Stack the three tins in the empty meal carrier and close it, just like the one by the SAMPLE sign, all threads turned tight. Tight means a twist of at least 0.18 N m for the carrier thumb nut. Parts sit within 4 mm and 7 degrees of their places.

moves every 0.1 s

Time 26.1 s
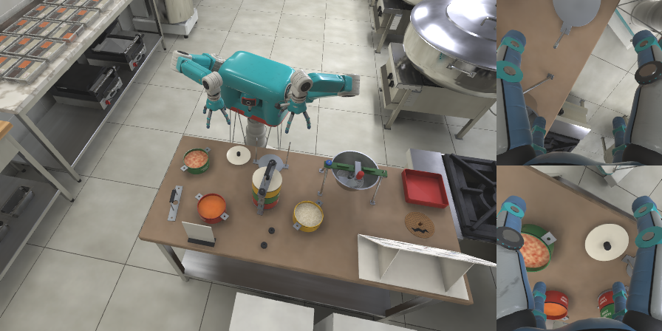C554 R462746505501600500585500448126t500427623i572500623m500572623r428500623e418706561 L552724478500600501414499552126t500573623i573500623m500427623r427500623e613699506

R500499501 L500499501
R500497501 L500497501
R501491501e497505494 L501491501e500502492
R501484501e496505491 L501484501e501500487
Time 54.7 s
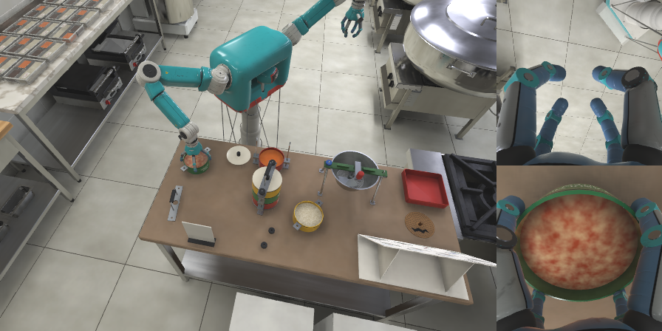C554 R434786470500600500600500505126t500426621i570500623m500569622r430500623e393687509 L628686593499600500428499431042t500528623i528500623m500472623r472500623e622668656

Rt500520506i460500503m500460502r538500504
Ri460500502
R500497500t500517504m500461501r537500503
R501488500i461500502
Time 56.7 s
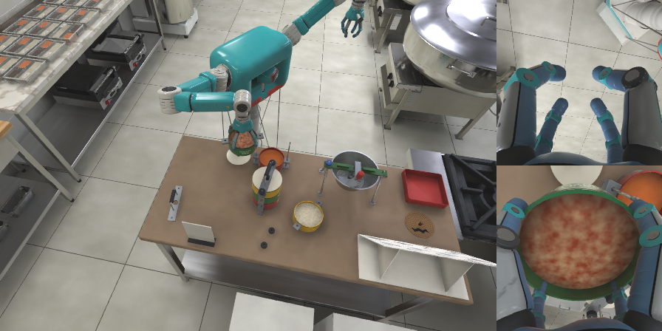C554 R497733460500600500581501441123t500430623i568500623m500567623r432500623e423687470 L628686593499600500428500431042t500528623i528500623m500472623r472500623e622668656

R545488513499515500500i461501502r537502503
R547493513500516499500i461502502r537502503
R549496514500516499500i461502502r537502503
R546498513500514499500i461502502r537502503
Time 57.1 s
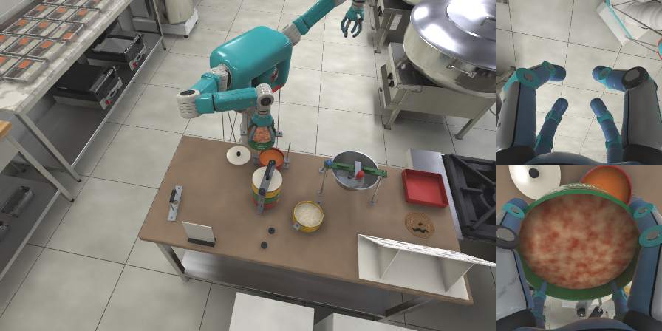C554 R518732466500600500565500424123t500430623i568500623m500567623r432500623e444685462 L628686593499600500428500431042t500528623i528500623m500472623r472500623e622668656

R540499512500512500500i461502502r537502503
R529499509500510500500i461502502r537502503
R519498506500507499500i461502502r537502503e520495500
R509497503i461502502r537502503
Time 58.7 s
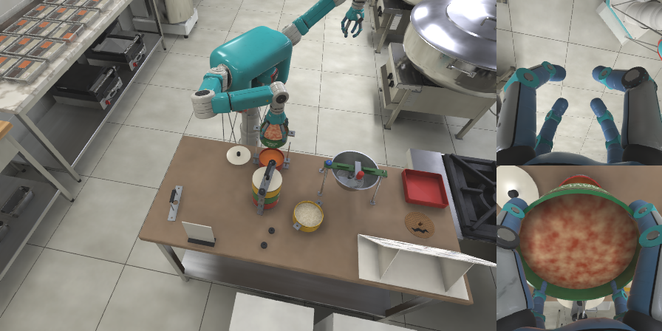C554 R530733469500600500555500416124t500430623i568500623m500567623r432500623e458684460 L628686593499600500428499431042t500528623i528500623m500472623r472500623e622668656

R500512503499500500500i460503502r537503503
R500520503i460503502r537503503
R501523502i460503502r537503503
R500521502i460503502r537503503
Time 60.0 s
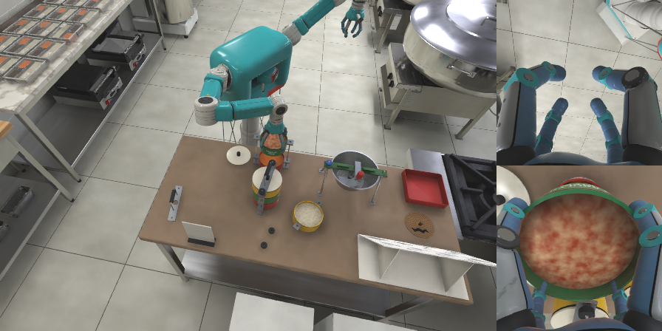C554 R531749470500600500555500416124t500430623i568500623m500567623r432500623e459690458 L628686593499600500428499431042t500528623i528500623m500472623r472500623e622668656

R499510500i460504502r537504503
R499519501500499500500i460504502r537504503
R499525501i460504502m500461501r537504503
R500527501i460504501r537504503
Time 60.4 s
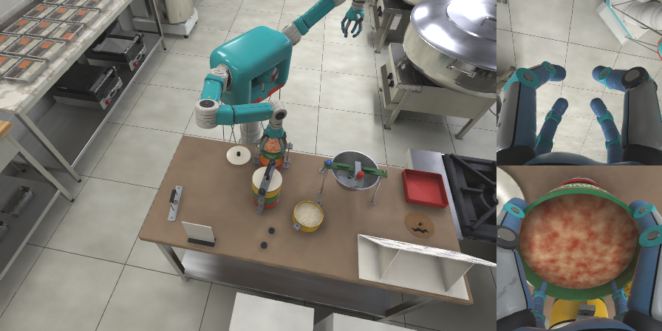C554 R531758470500600500556500417124t500430623i568500623m500567623r432500623e460694457 L628686593499600500428499431042t500528623i528500623m500472623r472500623e622668656

R500526501500500499500i460504501r537504503
R500522501i460504501r537504503e502509498
R499515501i460504501r537504503e502505499
R500509501i460504501r537504503e501504499
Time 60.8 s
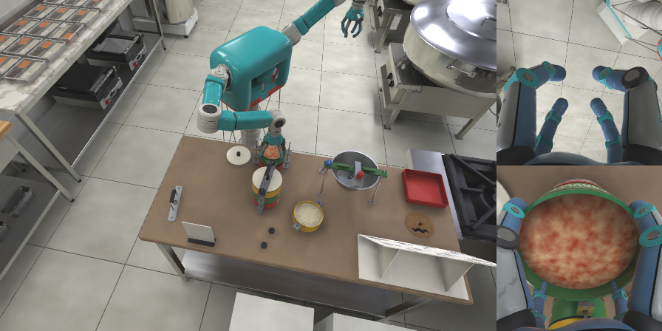C554 R531768470501600500556499417124t500430623i568500623m500567623r432500623e461699456 L628686593499600500428499431042t500528623i528500623m500472623r472500623e622668656

R499507501t500515503i460504501r537504503e501505499
R499506500t500507502i480502504m500480503r519502504e502502500
Rt500500501i500500501m500500501r500500501e500500500
Rt500499500i501500500m500502500r499500500
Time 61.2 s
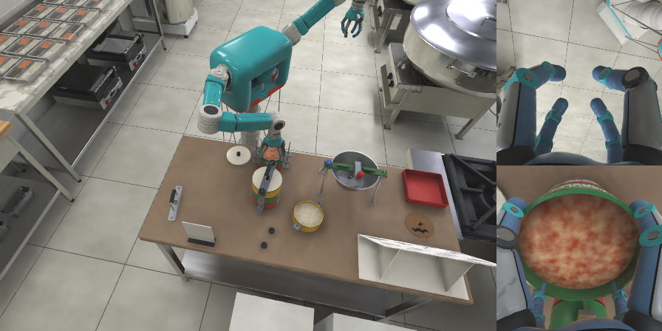C554 R531771470501600500556499417126t500429623i569500623m500568623r431500623e462700456 L628686593499600500428499431042t500528623i528500623m500472623r472500623e622668656

Rt500498500i502500500m500502500r498500500
Rt500497499i503500500m500502500r498500500
Rt500493497i508500497m500509497r493500497
Rt500491495i510500496m500511496r490500495
Rt500495497i507500496r493500496
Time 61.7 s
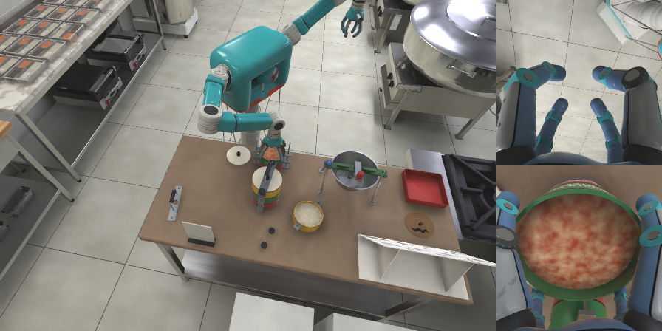C554 R531771470501600500556499417126t500421620i577500621m500576621r423500621e461700455 L628686593499600500428499431042t500528623i528500623m500472623r472500623e622668656

hold
Ri501500499m500501499
R500499501
hold
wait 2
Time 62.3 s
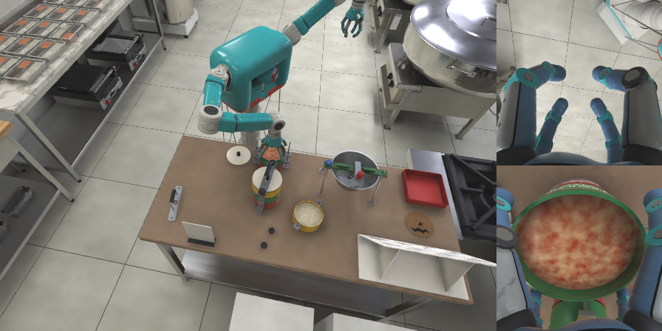C554 R531772470501600500556499417126t500419618i581500618m500580619r420500619e462700455 L628686593499600500428499431042t500528623i528500623m500472623r472500623e622668656

R499493501
R499484501
R499472500
R500461500
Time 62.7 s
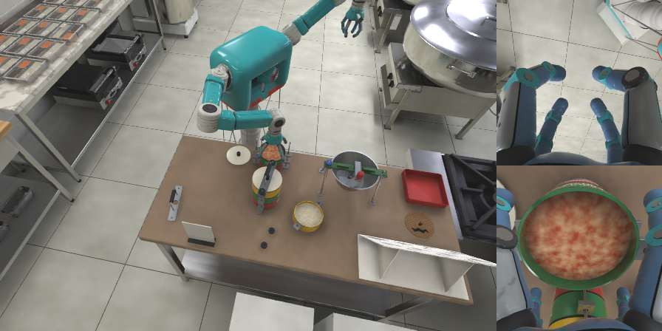C554 R531765470501600500556499417126t500419618i581500618m500580619r420500618e461697456 L628686593499600500428499431042t500528623i528500623m500472623r472500623e622668656

R500457501
R499458501500500501500
R499464500
R500473500
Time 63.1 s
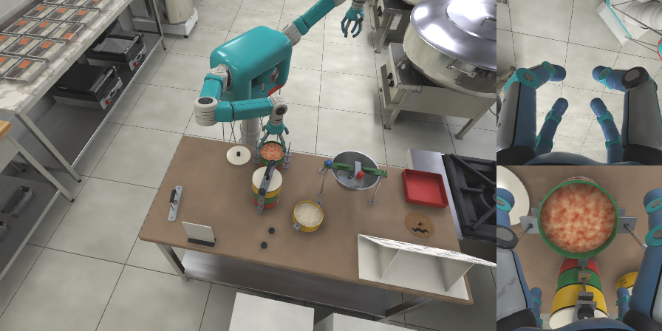C554 R531748470500600500556499417126t500419618i581500618m500580619r420500618e459690458 L628686593499600500428499431042t500528623i528500623m500472623r472500623e622668656

R500483501
hold
hold
R499499500
hold
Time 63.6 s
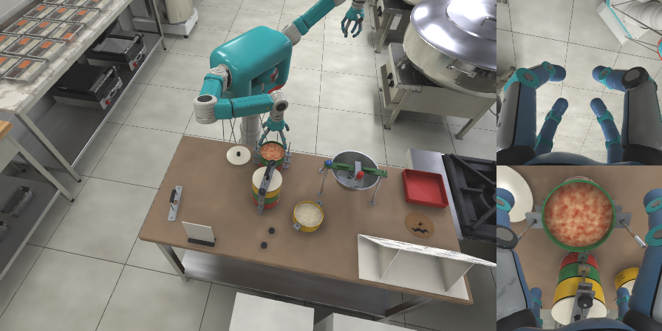C554 R531744470500600500556500417126t500419618i581500618m500580619r420500618e459689458 L628686593499600500428499431042t500528623i528500623m500472623r472500623e622668656

hold
B500500501
B503500507
B508500519
B512501533
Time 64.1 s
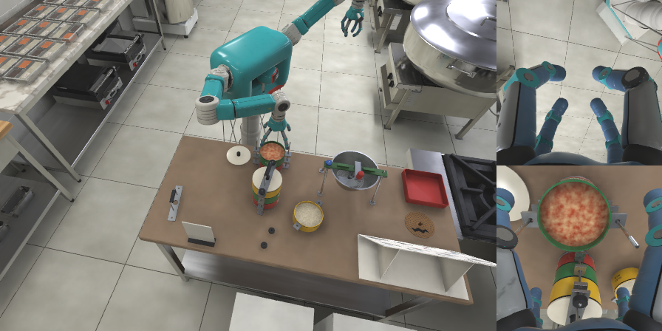C554 R534744469500600500558499418126t500419618i581500618m500580619r420500618e463689456 L628686595499600500430500429042t500528623i528500623m500472623r472500623e621668658

R502499500 L501500501 B517502544
R502499501 B522503553
L501499500 B525504557
L501499500 B528506559
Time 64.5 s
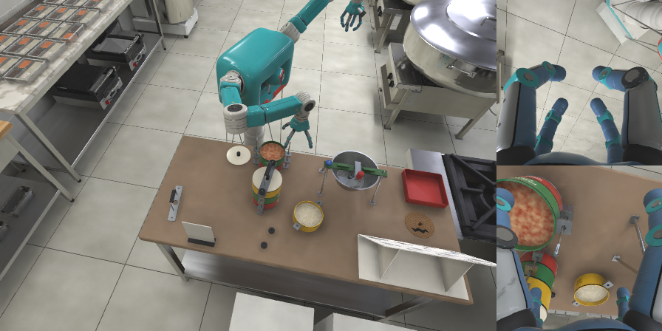C554 R562744469500600500571500430126t500419618i581500618m500580619r420500618e494689443 L631686610499600500444499417042t500528623i528500623m500472623r472500623e613668671

B530508558
B530510556
B528511553
B525513547
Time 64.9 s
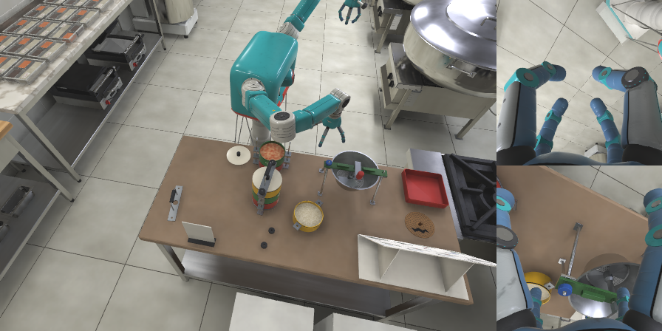C554 R597744475500600500586500448126t500419618i581500618m500580619r420500618e537689434 L633686628499600500464499407042t500528623i528500623m500472623r472500623e601668682

B521515537
B518517529
B513519518
L500498500 B508520506
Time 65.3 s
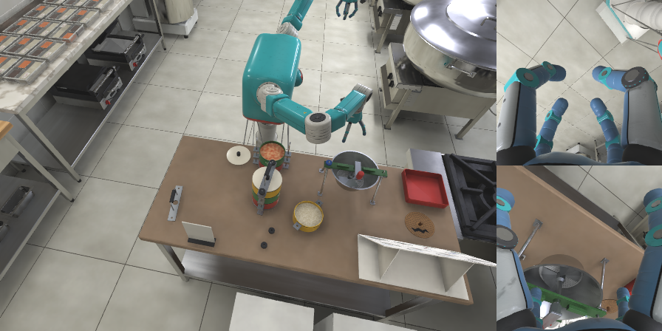C554 R620744482500600500592500462126t500419618i581500618m500580619r420500618e567689433 L632686639499600500479499402042t500528623i528500623m500472623r472500623e591668688

R497498500 B503522491
R496498499 L497498499
hold
hold
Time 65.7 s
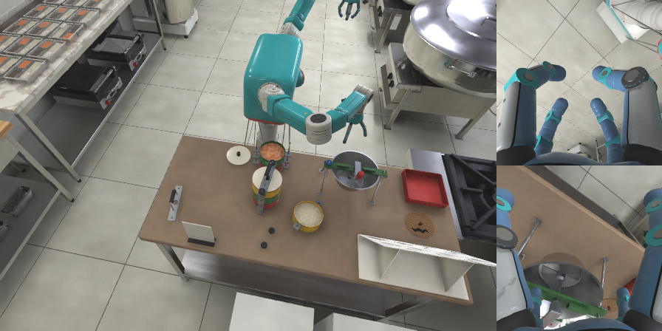C554 R619744480500600500592500460126t500419618i581500618m500580619r420500618e565689432 L634686636499600500477500403042t500528623i528500623m500472623r472500623e595668687

hold
L500499501
hold
hold
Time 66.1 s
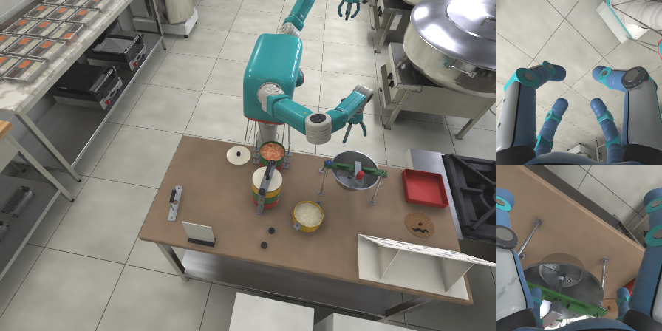C554 R619744481500600500592500460126t500419618i581500618m500580619r420500618e565689432 L634686637499600500477499403042t500528623i528500623m500472623r472500623e595668687

R494497493500499500500 B500500500
R489495484500498500500
R484492473500496500500
R479490465500495500500
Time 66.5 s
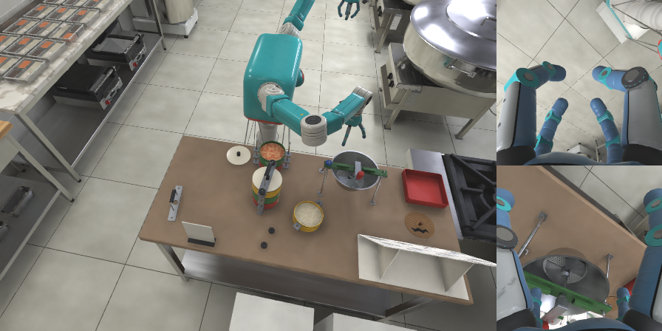C554 R615743474500600500593500463126t500419618i581500618m500580619r420500618e558689429 L634686637499600500477499403042t500528623i528500623m500472623r472500623e595668687

R475489459500495500500
R473489457500495500500
R473489455500494500500
R473489456500494500500
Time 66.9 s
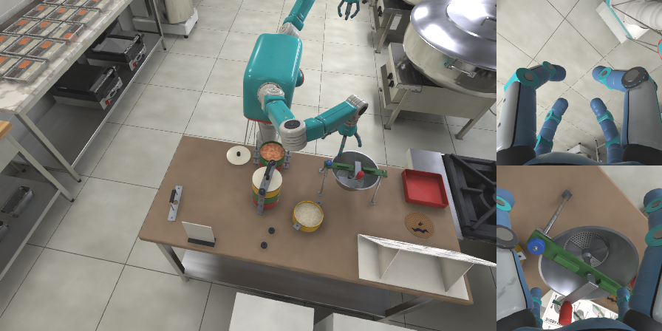C554 R604738455501600500596499471126t500419618i581500618m500580619r420500618e538688423 L634686637499600500477499403042t500528623i528500623m500472623r472500623e595668687

R473489456500495501500 L500499500
R474489456500494501500
R474493455500494500500
R473498454499494500500
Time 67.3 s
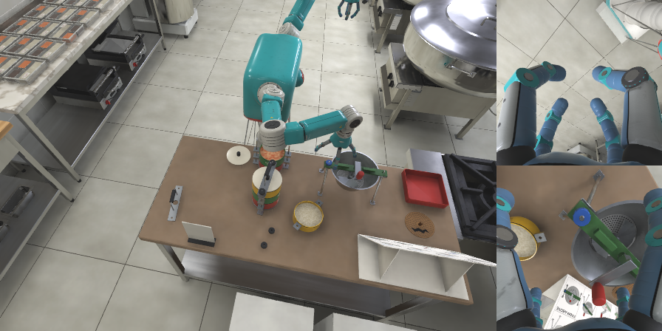C554 R592735436500600501598500480126t500419618i581500618m500580619r420500618e521688423 L634686637499600500477499403042t500528623i528500623m500472623r472500623e595668687

R474508456499494500500
R476517459500495500500
R478526462500495501500
R480532465500495500500
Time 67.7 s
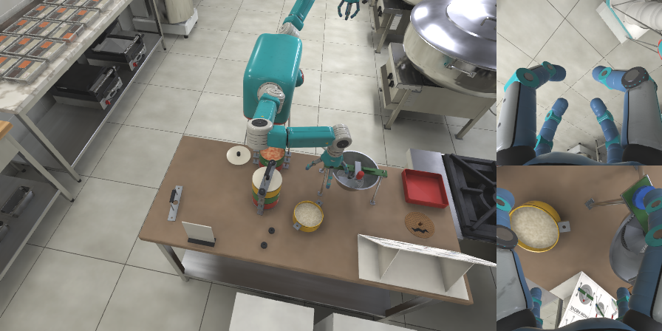C554 R581742417500600501599500488126t500419618i581500618m500580619r420500618e509688425 L634686637499600500477499403042t500528623i528500623m500472623r472500623e595668687

R481536467499496500500
R481537469499496500500
R482537469500496500500
R482537469500496500500
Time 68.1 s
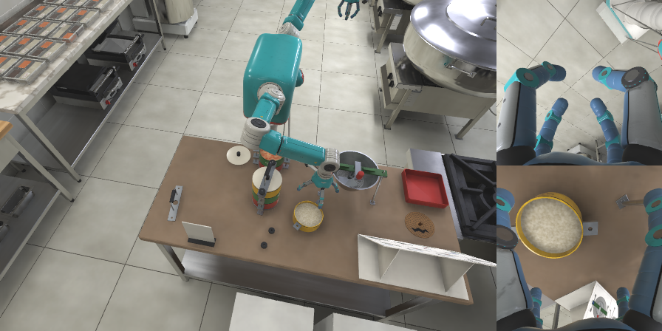C554 R573758403500600500600500494126t500419618i581500618m500580619r420500618e506689426 L634686637499600500477499403042t500528623i528500623m500472623r472500623e595668687

R484533473500497500500
R486528477499497500500
R490520483
R493513489500499500500
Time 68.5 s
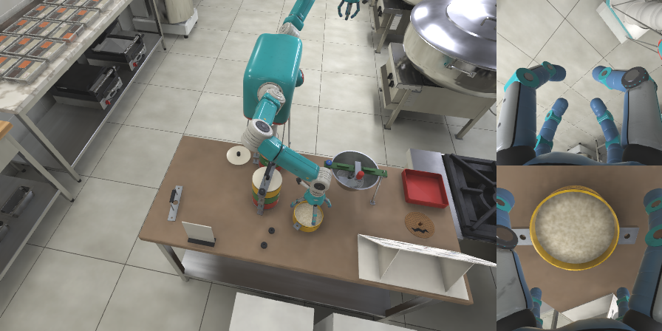C554 R567771393499600500600501498126t500419618i581500618m500580619r420500618e508690425 L634686637499600500477499403042t500528623i528500623m500472623r472500623e595668687

R497506495500499499500
hold
hold
R501507500
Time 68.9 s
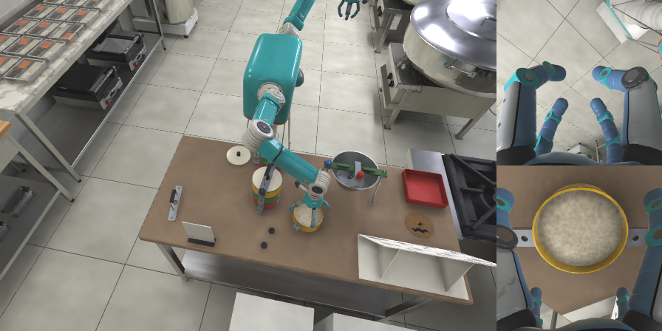C554 R566773392500600500600500499126t500419618i581500618m500580619r420500618e508691425 L634686637499600500477499403042t500528623i528500623m500472623r472500623e595668687

R502517500 L499499500
R502521500 L499499500
R501520500
R500517500
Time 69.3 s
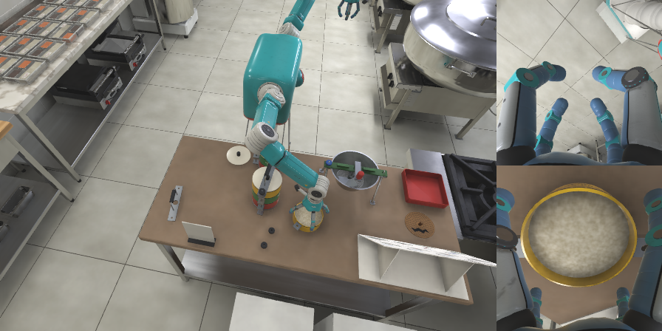C554 R567782392500600500600500499126t500419618i581500618m500580619r420500618e512693423 L634686637499600500477499403042t500528623i528500623m500472623r472500623e595668687

R500514500
R499509500
hold
hold
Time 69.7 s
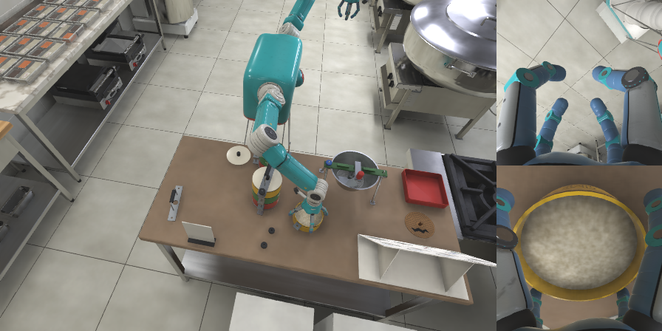C554 R567786391500600500600500499126t500419618i581500618m500580619r420500618e513694422 L634686637499600500477499403042t500528623i528500623m500472623r472500623e595668687

Rt500505503i496500502m500495502r503500502
Rt500513505i488500505m500488505r511500505
Rm500488504
Rt500509502i491500503r511500503
